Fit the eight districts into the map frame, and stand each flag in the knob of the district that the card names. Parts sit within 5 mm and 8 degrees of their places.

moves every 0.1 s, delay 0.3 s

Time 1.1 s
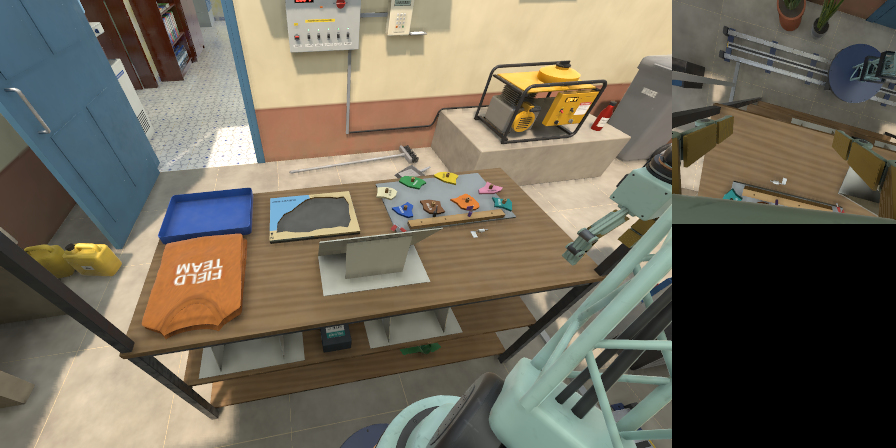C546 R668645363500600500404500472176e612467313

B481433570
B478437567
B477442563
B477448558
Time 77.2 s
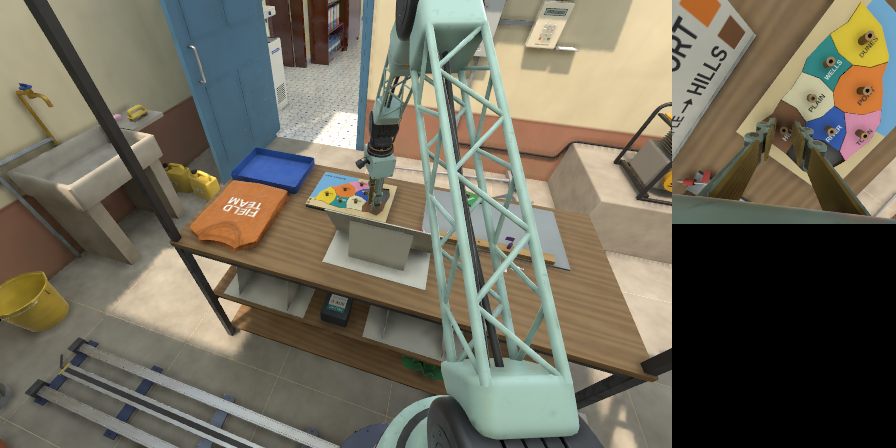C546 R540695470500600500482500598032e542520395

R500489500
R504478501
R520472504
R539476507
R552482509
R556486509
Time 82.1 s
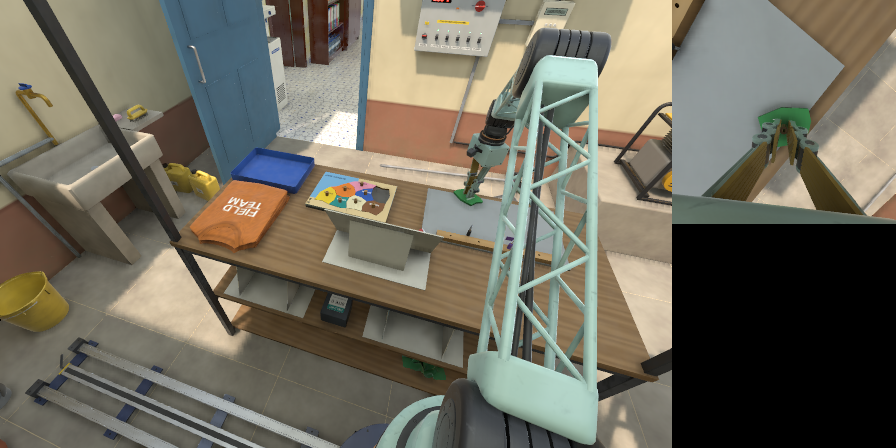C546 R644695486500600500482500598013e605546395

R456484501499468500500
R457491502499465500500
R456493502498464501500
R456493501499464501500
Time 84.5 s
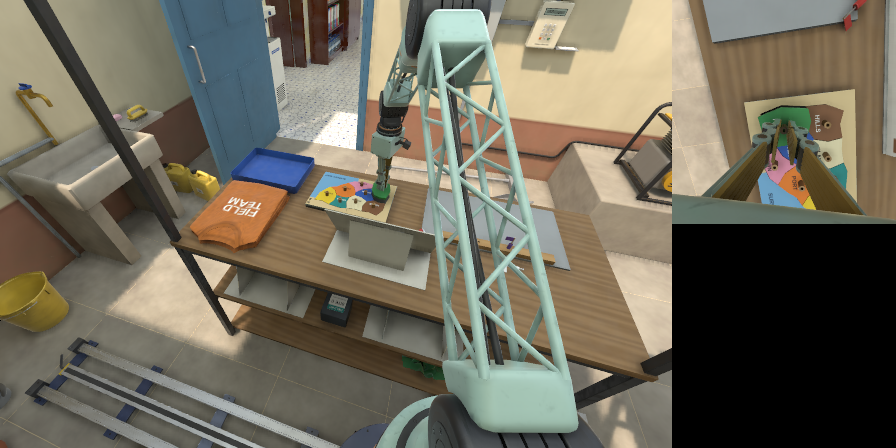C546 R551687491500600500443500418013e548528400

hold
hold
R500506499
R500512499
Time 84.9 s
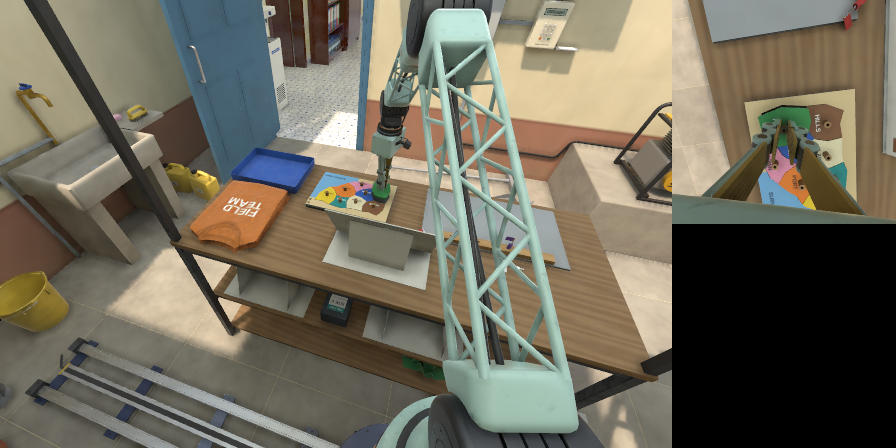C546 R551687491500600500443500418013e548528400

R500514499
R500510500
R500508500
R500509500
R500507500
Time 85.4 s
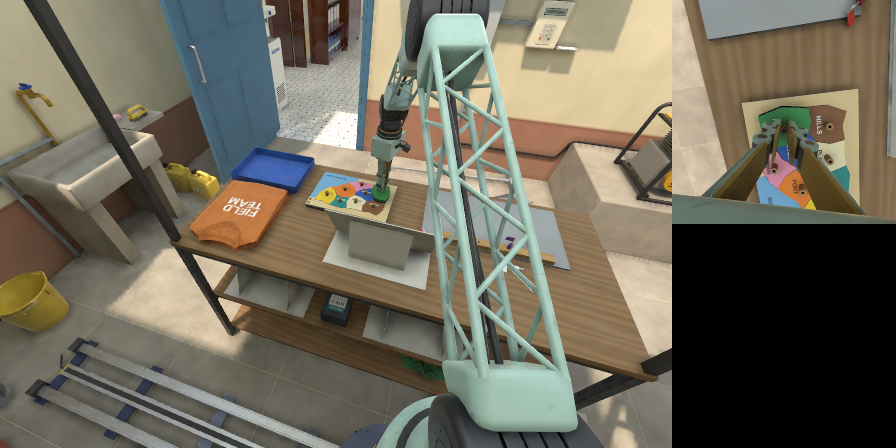C546 R551691490500600499443500418013e548530401

R500505500
hold
hold
R500499500
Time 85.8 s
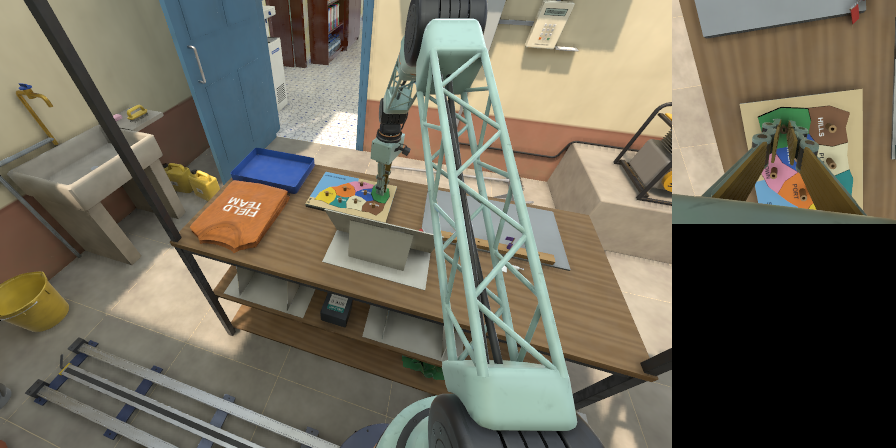C546 R551694491500600500443500418014e549532402

R500493500
R500488500
R500488500
R500494500
hold
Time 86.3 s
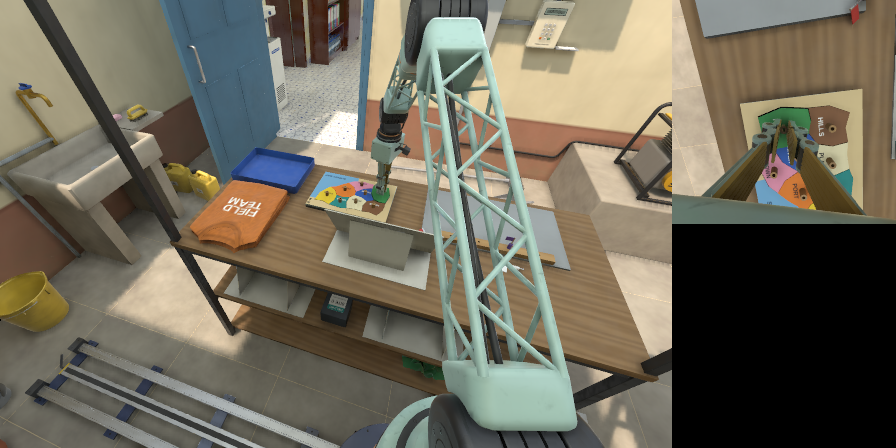C546 R551693490500600500443500418013e549531401

hold
hold
hold
hold
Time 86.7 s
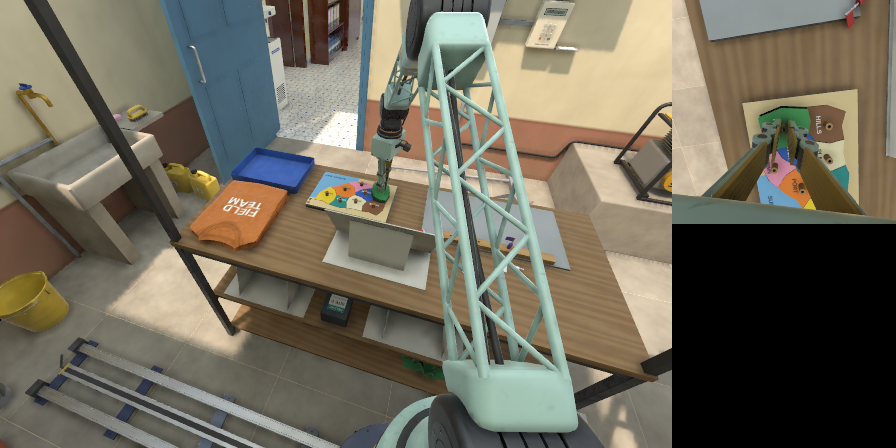C546 R551690491500600500443500418013e549529400

hold
R499500500497500496500
R499501501494501492500
R499501502495500492500
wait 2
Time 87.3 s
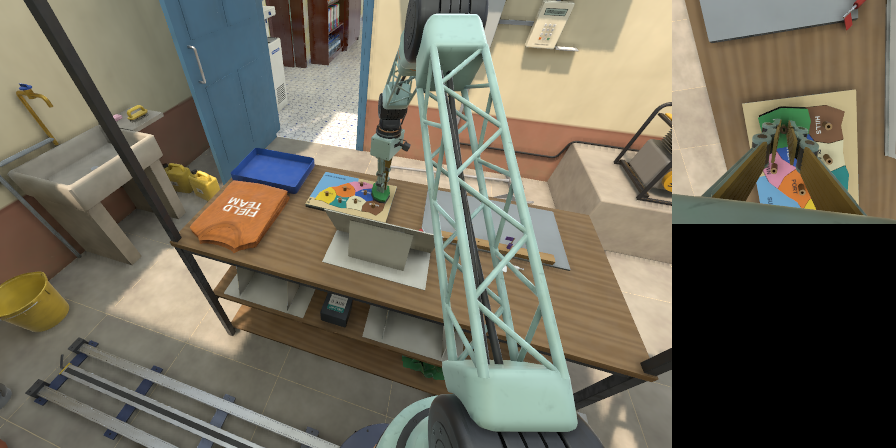C546 R551690491501600499442500418013e548530401

hold
hold
hold
hold
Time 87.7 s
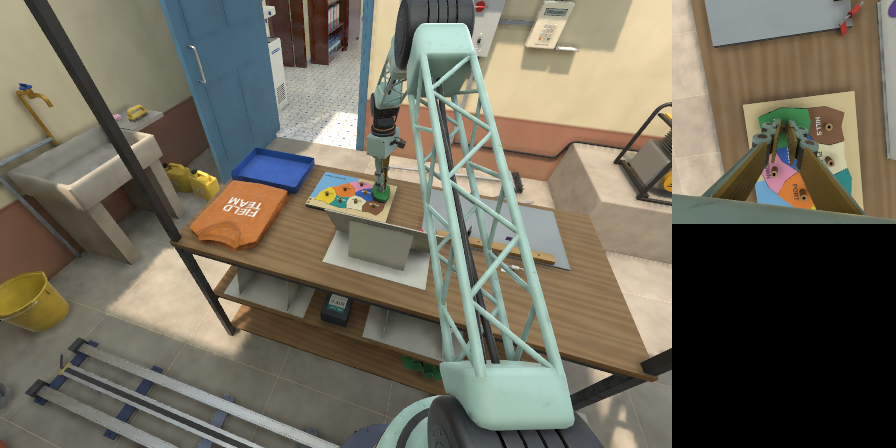C546 R551690491508600494442500418013e544534402

R500505500
R500510500
R500512500
R500509500
R500506500
R500504500
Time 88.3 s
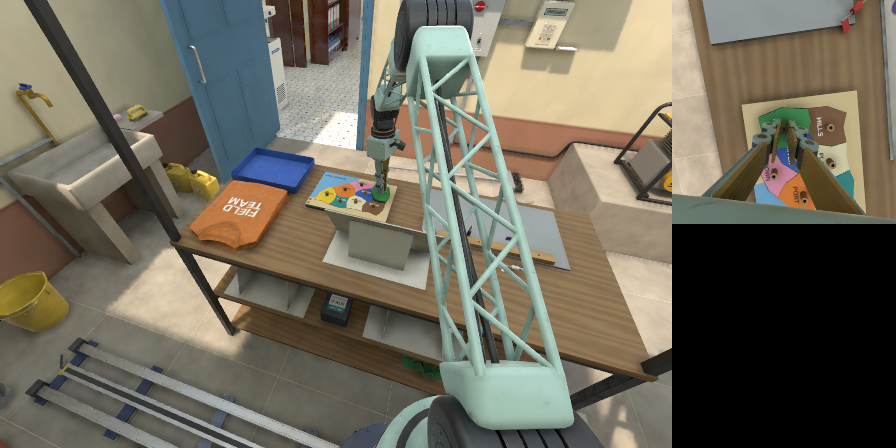C546 R551693491508599494442500418013e544535403

R500502500
hold
hold
R500501500500501500518
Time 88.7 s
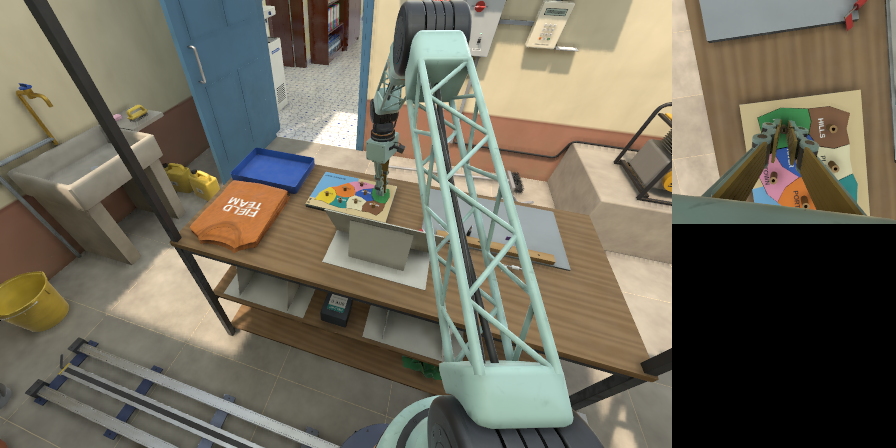C546 R551695491508600494442500418013e544537404

hold
hold
hold
hold
hold
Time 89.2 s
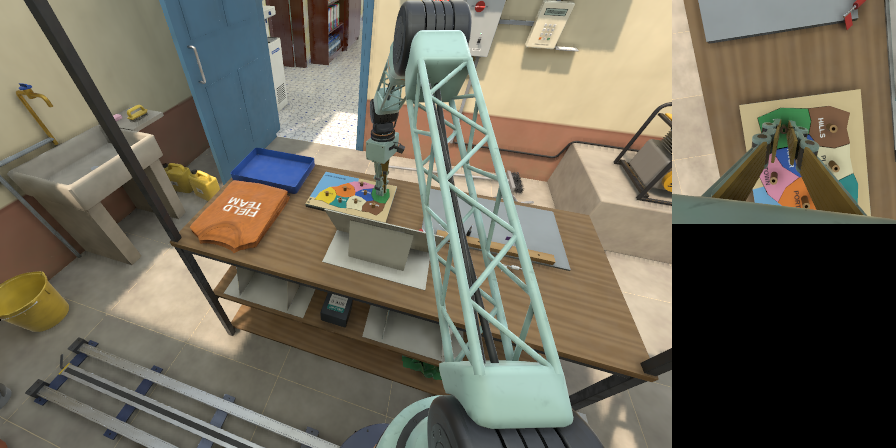C546 R551695491508600494442500419018e544537404

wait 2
R500489500
R502477498
R511466489499499499500
R522464478498499498500
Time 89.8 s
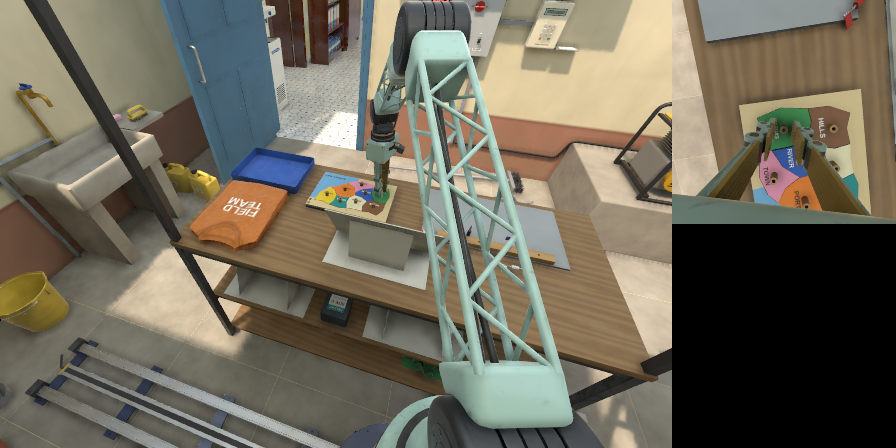C546 R551695491508600494442500419032e544537404

R532469469497498497500
R537476463496497495500
R541486461494497493500
R541489460494497492500
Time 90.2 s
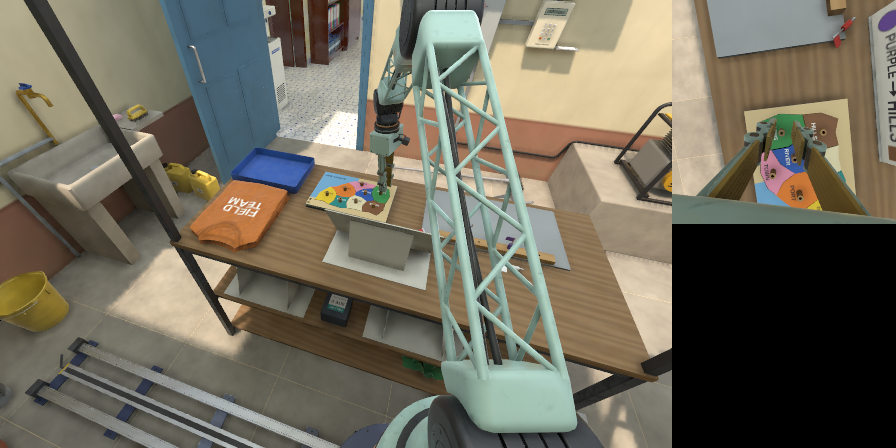C546 R555683486510599494443501418032e546526398

R542492460494497492500
R543494459494497492500
R543496460494497492500
R542497460494497492500
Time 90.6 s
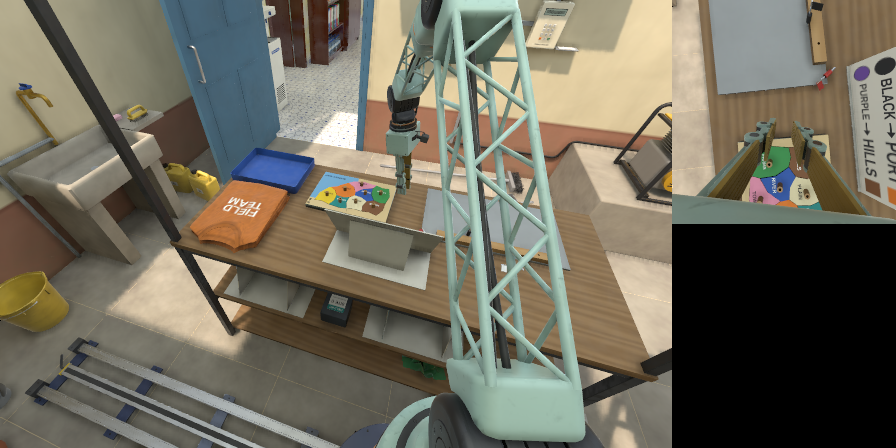C546 R571676471517598490447501415032e552513391

R542499459494497491500
R543501459494497491500
R543502460494497491500
R543503460495497491500
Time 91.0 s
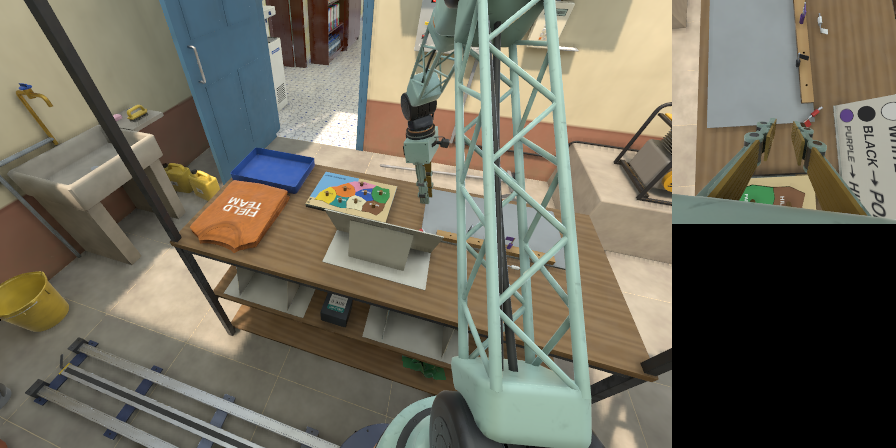C546 R588674454526595486451501413032e558506386

R542504460495497491500
R543505460495497491500
R543507461495497491500
R543509461495497491500
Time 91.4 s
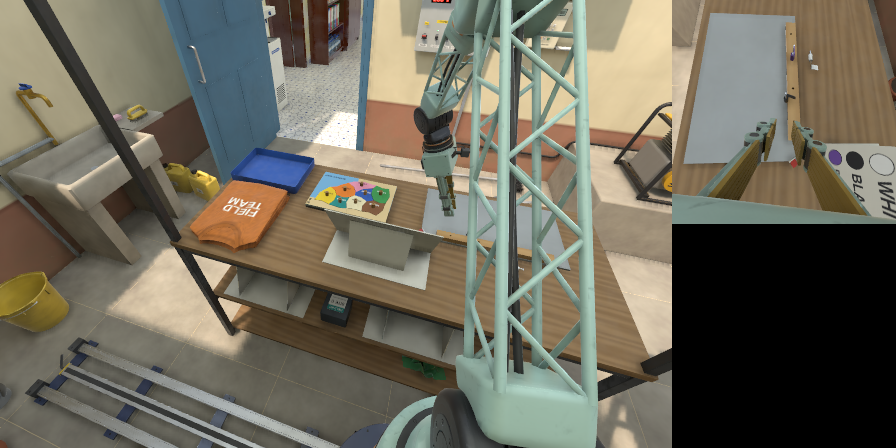C546 R605674437537591482455501411032e564502382

R543510461496497491500
R543513462496497491500
R542515463496496491500
R542518465497497491500
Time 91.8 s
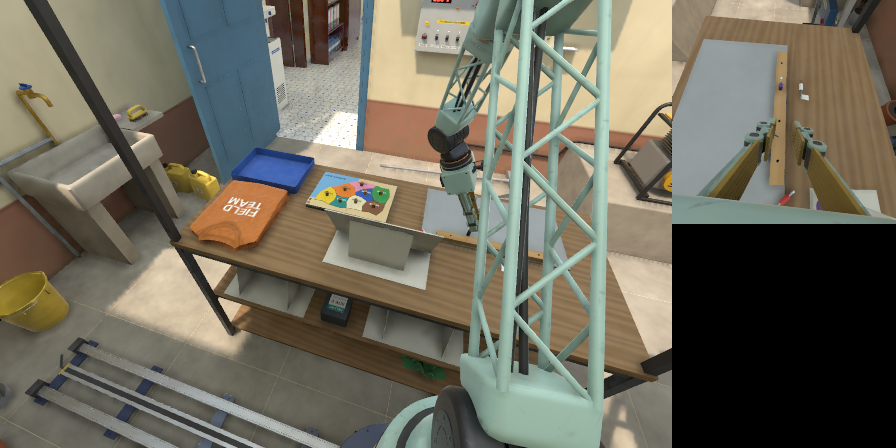C546 R623677420547586479460500409032e571501380

R538521468497498493500
R533524473498498495500
R523521484
R513516491
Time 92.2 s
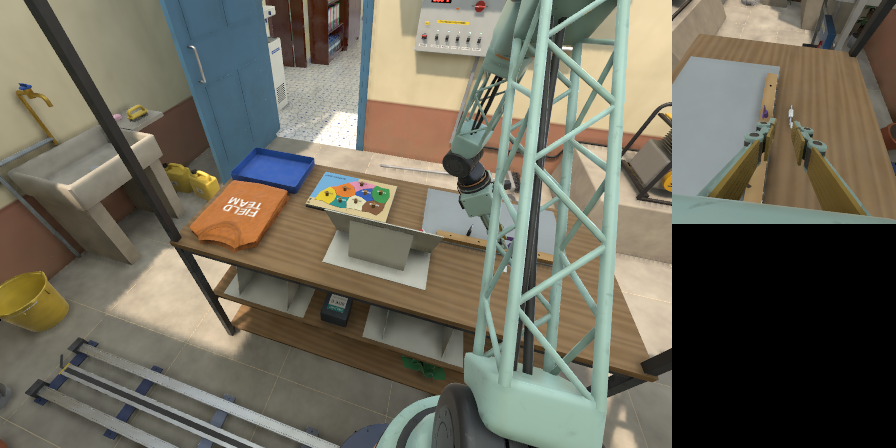C546 R640682404557580479464500407032e581505381

R505508497
R502503499
hold
hold
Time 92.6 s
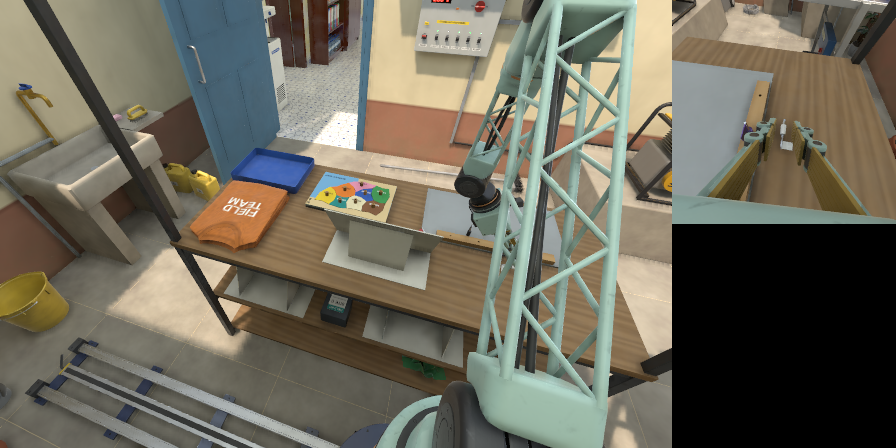C546 R650691396560577478466500406032e589512383

hold
hold
hold
R504507498500500500487
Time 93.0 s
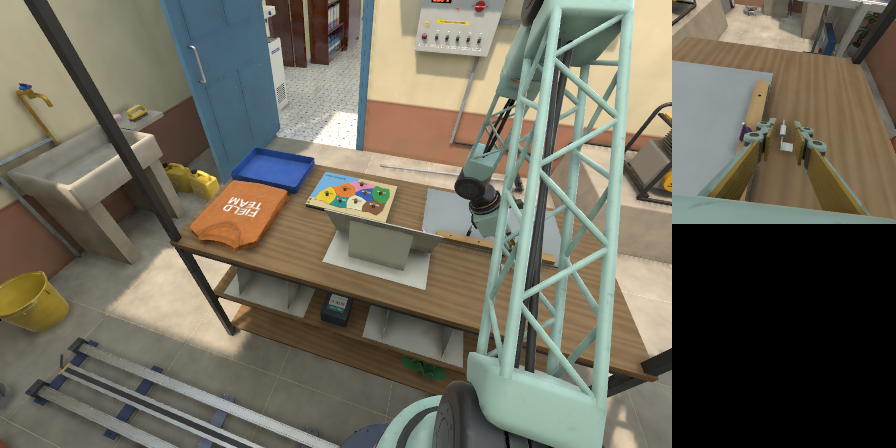C546 R651692396560577478466500406032e589513384

R508514496
R509518496
R507516498
R505512499
R503508499500500500500
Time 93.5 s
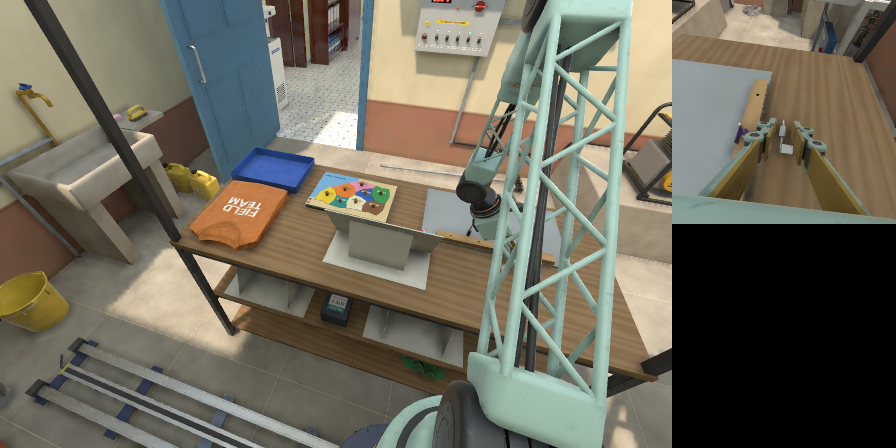C546 R653695395560577478466500406027e591516385

R501503499
hold
hold
hold
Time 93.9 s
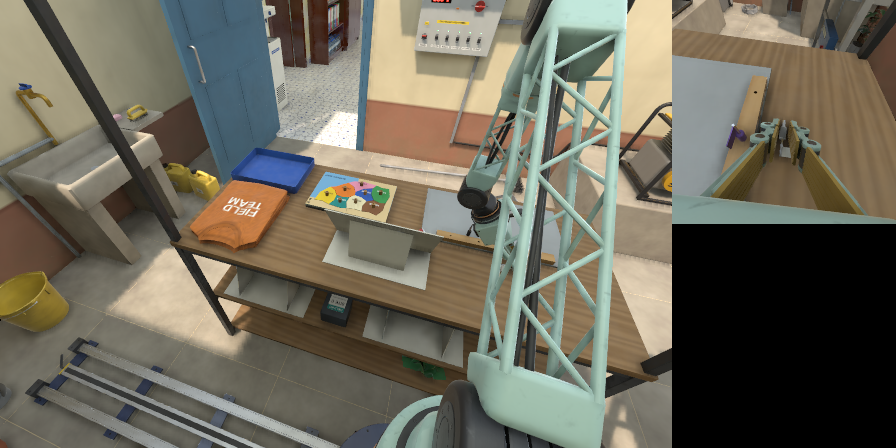C546 R655700395560577477465500406019e594520387

R500500500500500500481
hold
hold
hold
hold
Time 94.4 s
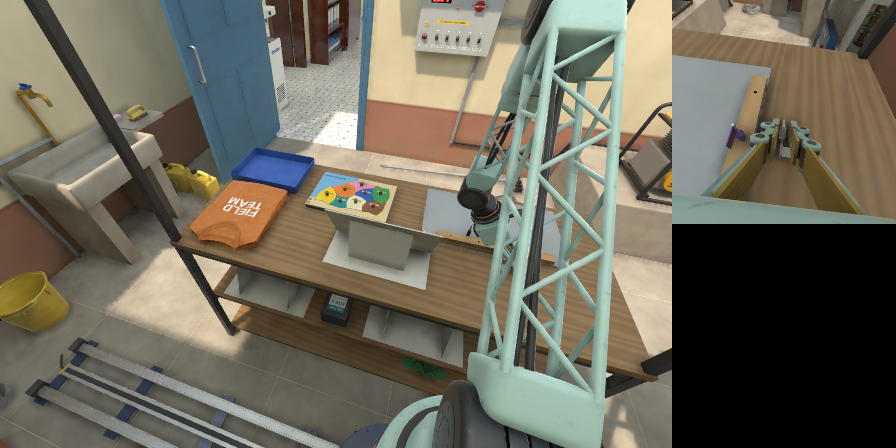C546 R655700394560577478465500406019e594520387

hold
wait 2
R499489501
R497477503
R488466511501500504500
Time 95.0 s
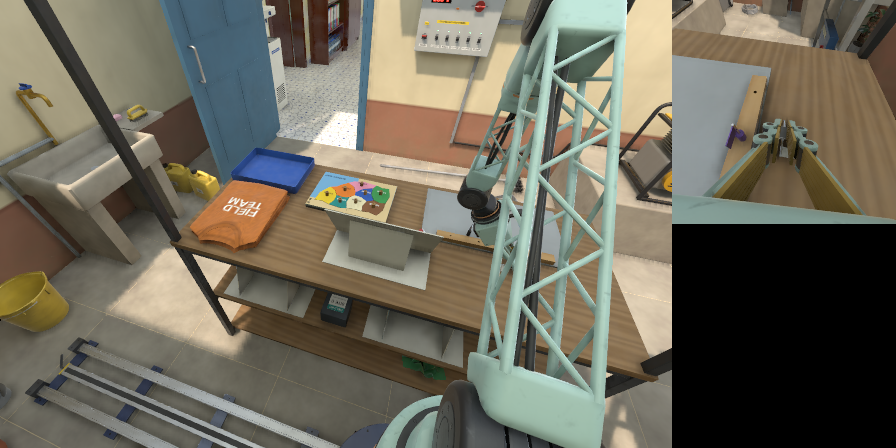C546 R655700394560577478465500406011e594520387

R478463520502500508500
R469466528504500513500
R464472533505500517500
R464480535506500520500
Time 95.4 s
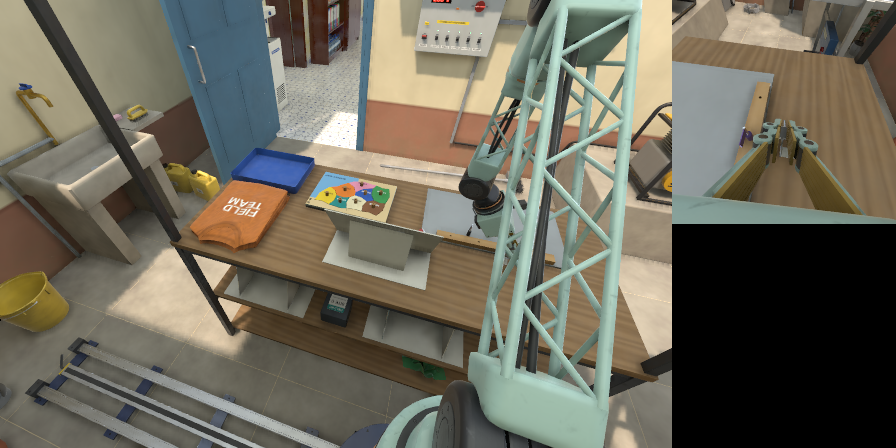C546 R652690397558579479466500406011e591513383

R464484537506500520500
R464487536507499520500
R464490535507499520500
R465492535507499520500
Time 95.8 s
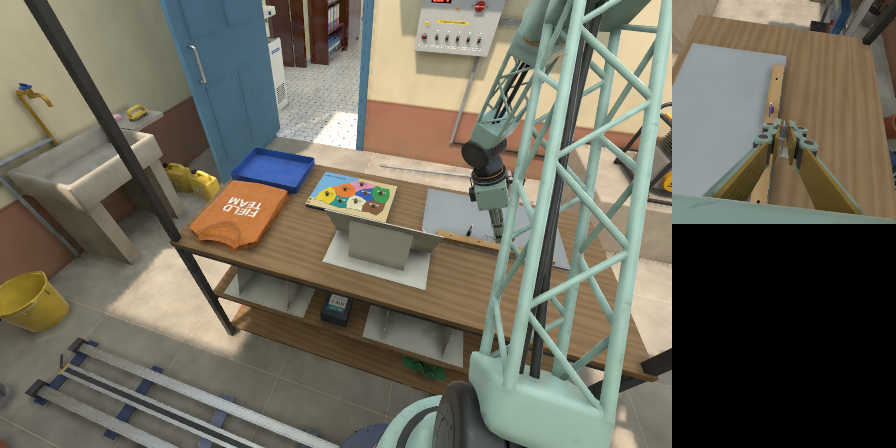C546 R637679411541590485466500406011e586498374

R464493535507499519500
R463494535507499520500
R461495537507499520500
R460497539507499521500
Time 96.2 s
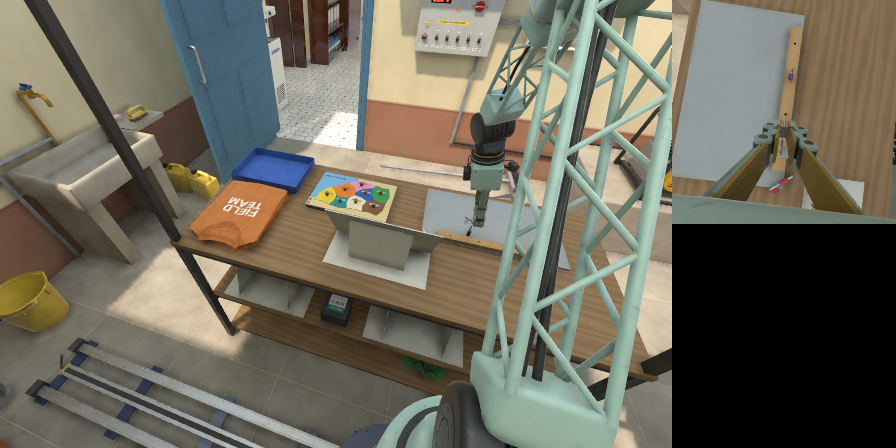C546 R624675424521597492467499405011e585494370

R458498540508499522500
R458499541508499523500
R458500541508499523500
R457502541508499524500
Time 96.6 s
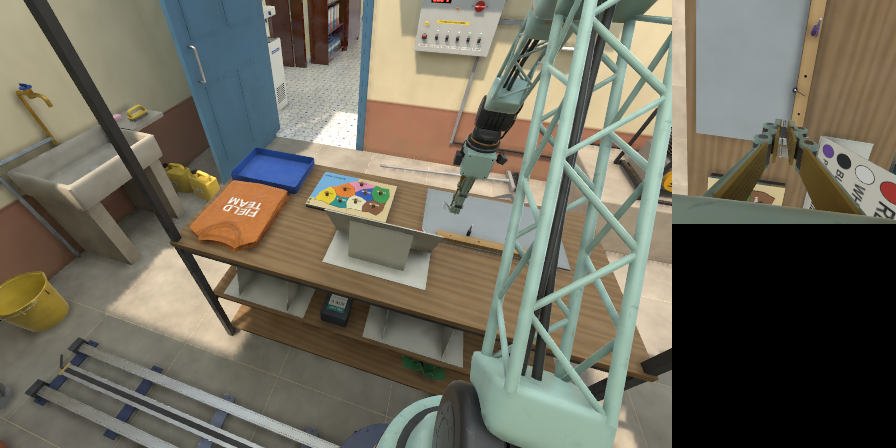C546 R606673441494600500469499405011e586495370

R457502540509500523500
R458503541509500523500
R457505541508500523500
R458506541508500523500
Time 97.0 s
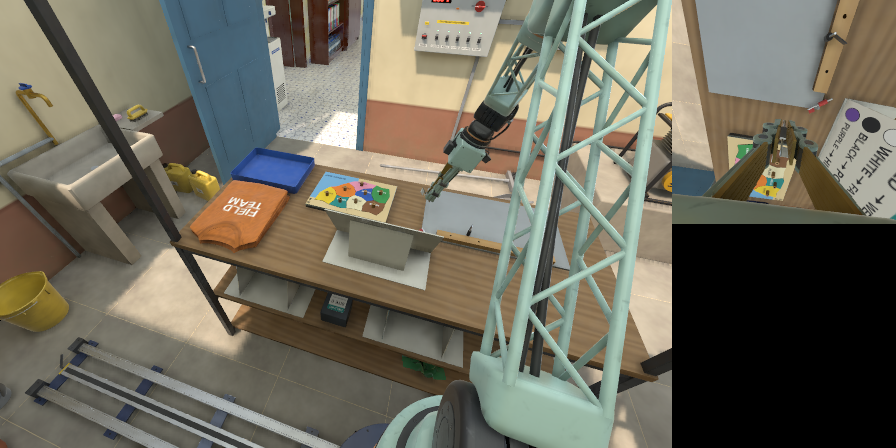C546 R591672455471595507471498404011e589503376

R458509540508500523500
R459512539508501522500
R463516535507501518500
R469518529506501513500
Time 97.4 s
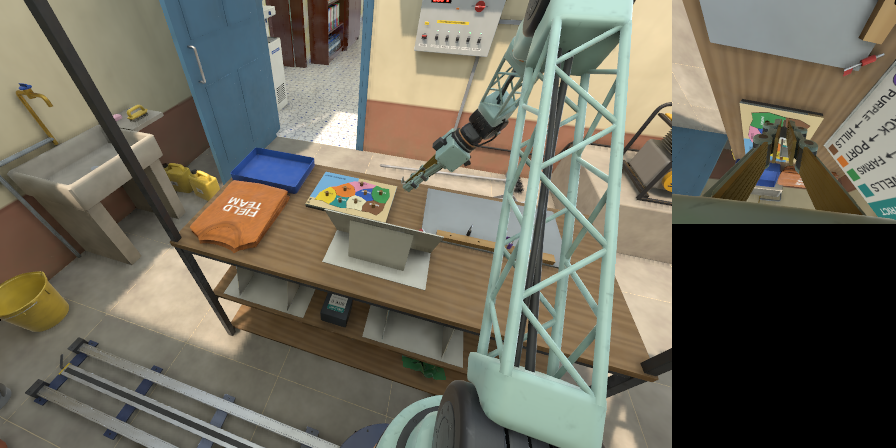C546 R572674474443581515473498404011e592517385

R480517519504502508500
R490515511
R497508504
R499504501501501500500
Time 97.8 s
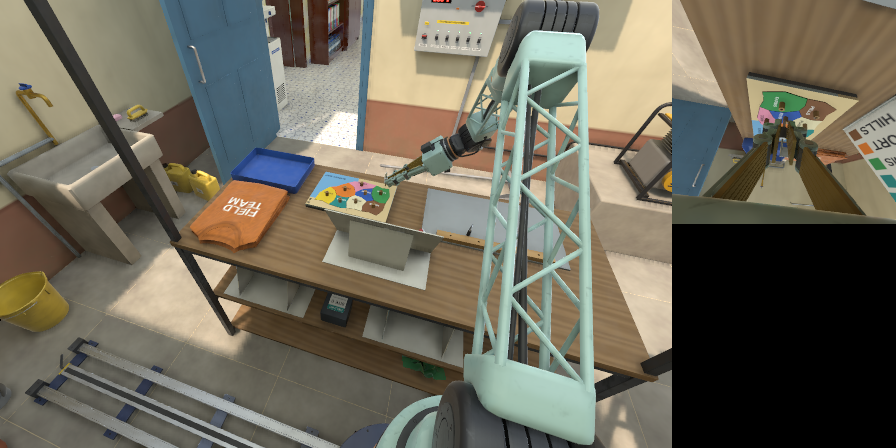C546 R558680488428566519474499403011e593536395

hold
hold
hold
hold
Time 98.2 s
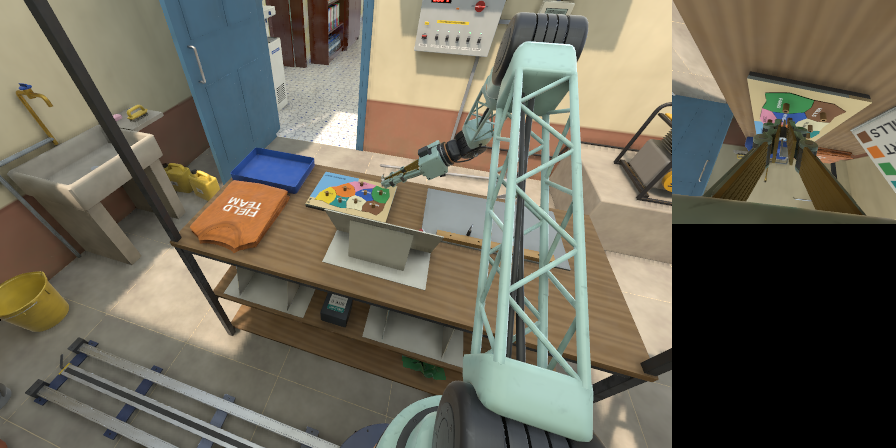C546 R556683489426564521472500404011e593540397

hold
R500507500
R500513500
R500514500
R500509500
R500506500
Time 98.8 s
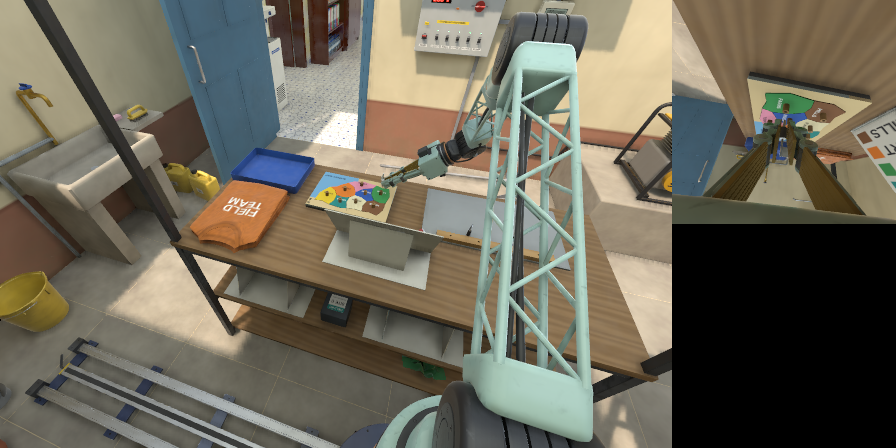C546 R556684490427565521472500404011e593541398

R500506500
R500508500
R500509500
R500509500
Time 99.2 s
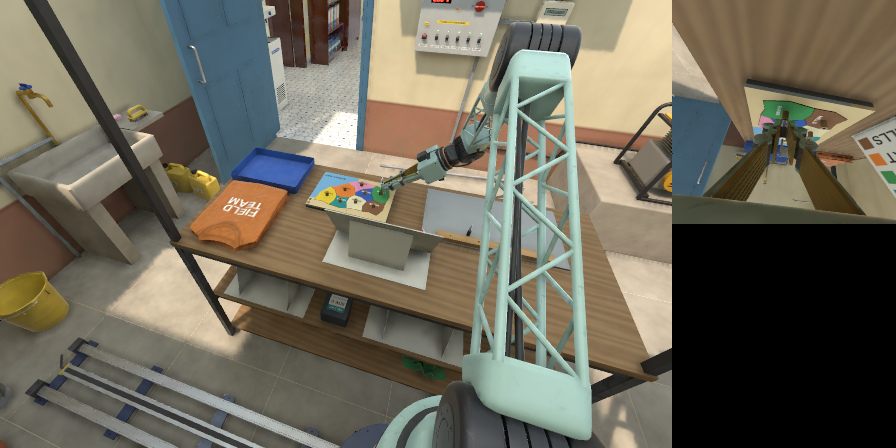C546 R556689490427565521472500404011e594544399

R500506500
R501503500
hold
R500501500
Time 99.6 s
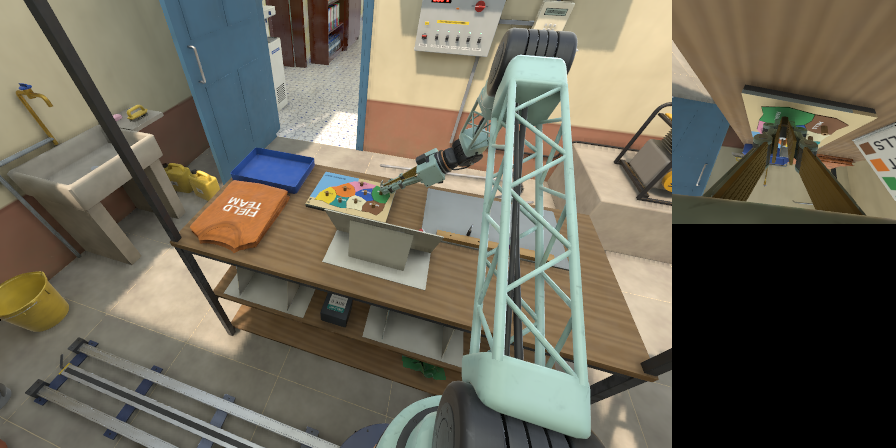C546 R556692489427565521472500404011e594547400

hold
R500501500500500500514
hold
hold
hold
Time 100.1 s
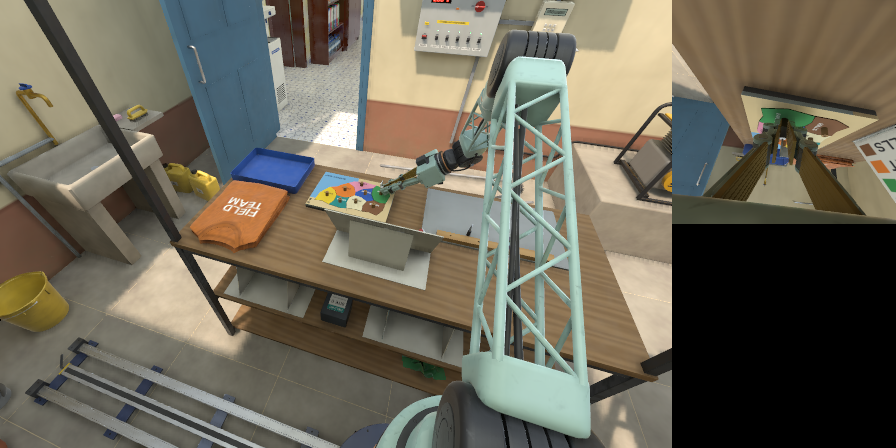C546 R556693490426564521472500404011e594548400

hold
hold
hold
hold
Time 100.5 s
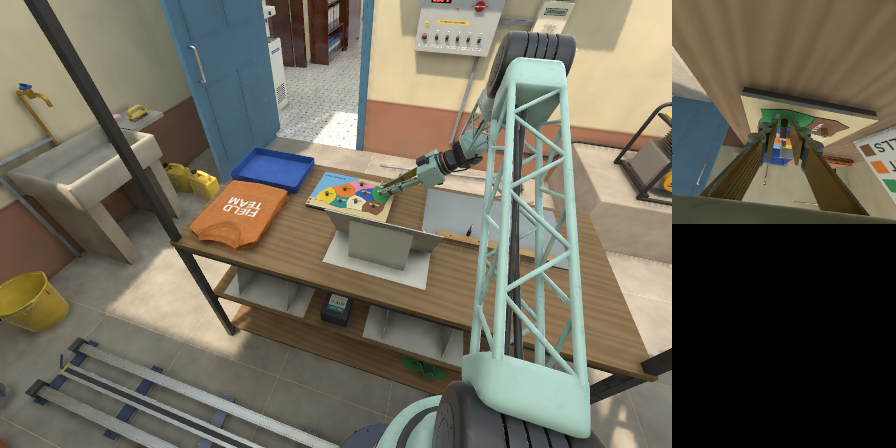C546 R556693489426564521472500404026e594548400

R508493498
R517485494500500499500
R528478484499502497500
R532478475497504494500
R527484473495509487500
R519492475492513480500
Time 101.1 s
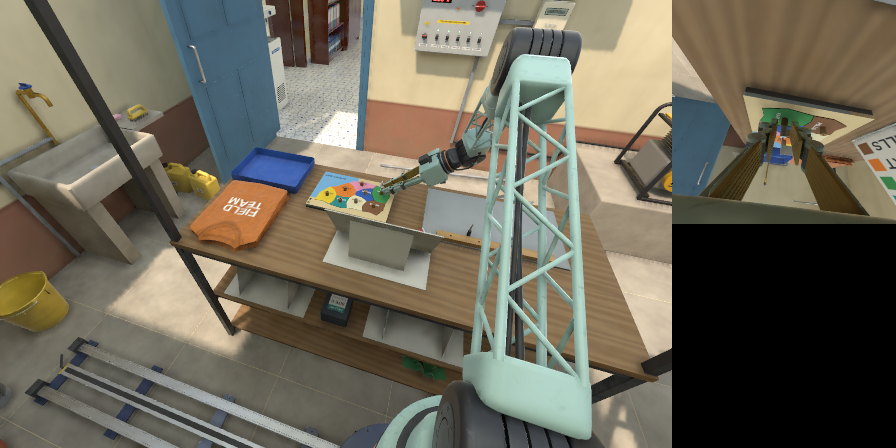C546 R558691489427564521472500404026e596545398

R511496478489514477500
R510498482488513478500
R508499484488512480500
R506499485489512481500
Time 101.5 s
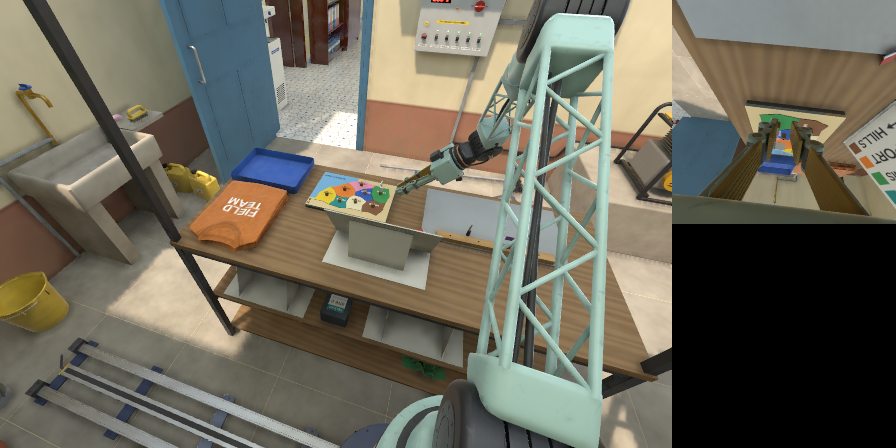C546 R570684478440576526460500408026e596526389

R505499487489511483500
R505499488489510485500
R505501489489509486500
R504501489489509487500
